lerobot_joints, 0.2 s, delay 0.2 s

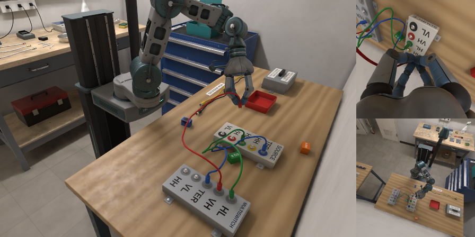R joints 14 -69 11 107 54 52 -57, 560 109 153, 39 -32 -87, 45 89 -13, 6, tips 0 -16 154, 6 0 156, 0 9 157, -14 0 155. Torso joints 583. Base. Camera 817 -604 583, -49 64 -58, 78 62 2
{"j1.pos": 14.5, "j2.pos": -69.3, "j3.pos": 10.9, "j4.pos": 106.6, "j5.pos": 53.9, "j6.pos": 51.7, "j7.pos": -56.6, "grip.pos": 4, "thumb_x.pos": 0.0, "thumb_y.pos": -15.6, "thumb_z.pos": 154.4, "index_x.pos": 5.7, "index_y.pos": 0.0, "index_z.pos": 156.4, "middle_x.pos": 0.0, "middle_y.pos": 9.3, "middle_z.pos": 157.2, "ring_x.pos": -14.2, "ring_y.pos": 0.0, "ring_z.pos": 154.8, "t1.pos": 583.0, "forward.pos": 0.0, "left.pos": 0.0, "turn_left.pos": 0.0}

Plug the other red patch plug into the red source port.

{"j1.pos": 2.3, "j2.pos": -52.6, "j3.pos": 34.4, "j4.pos": 94.6, "j5.pos": 70.6, "j6.pos": 54.6, "j7.pos": -68.9, "grip.pos": 0, "thumb_x.pos": 0.0, "thumb_y.pos": 16.7, "thumb_z.pos": 129.8, "index_x.pos": -41.8, "index_y.pos": 0.0, "index_z.pos": 102.8, "middle_x.pos": 0.0, "middle_y.pos": -39.6, "middle_z.pos": 103.3, "ring_x.pos": 30.7, "ring_y.pos": 0.0, "ring_z.pos": 110.8, "t1.pos": 583.0, "forward.pos": -0.1, "left.pos": 0.0, "turn_left.pos": 0.0}
